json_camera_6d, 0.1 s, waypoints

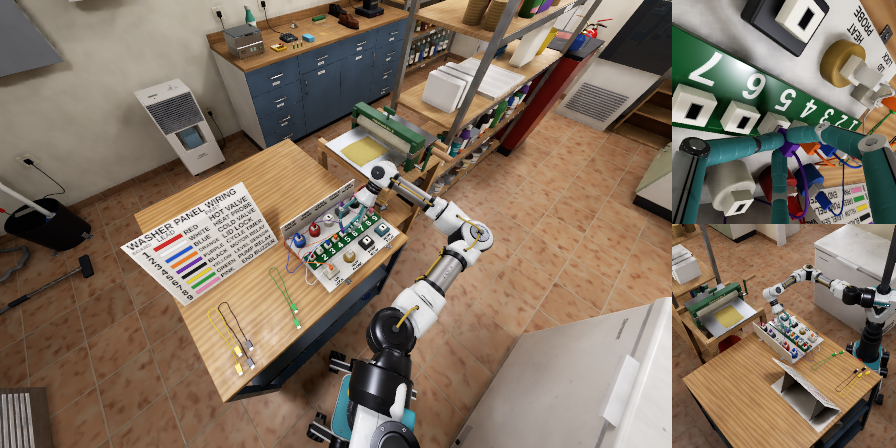R 36 20 992, -51 74 44, -55 11 -83, 7, tips 0 -7 199, 11 3 198, -12 2 199. Base. Head -71 56. Camera 901, 0 -56 -83
{"arm": {"position": [0.036, 0.020, 0.992], "rotation": [0.661, 0.660, -0.359, -0.555, 0.107, -0.825], "gripper": 0.007, "thumb": [0.000, -0.007, 0.199], "index": [0.011, 0.003, 0.198], "middle": [-0.012, 0.002, 0.199]}, "base": [0.000, 0.000, 0.000], "head": [-1.246, 0.975]}

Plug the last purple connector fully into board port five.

{"arm": {"position": [0.036, 0.025, 0.998], "rotation": [0.661, 0.658, -0.360, -0.556, 0.108, -0.824], "gripper": 0.007, "thumb": [0.000, -0.003, 0.198], "index": [-0.012, -0.005, 0.189], "middle": [0.011, -0.004, 0.190]}, "base": [0.000, 0.000, 0.000], "head": [-1.243, 0.975]}
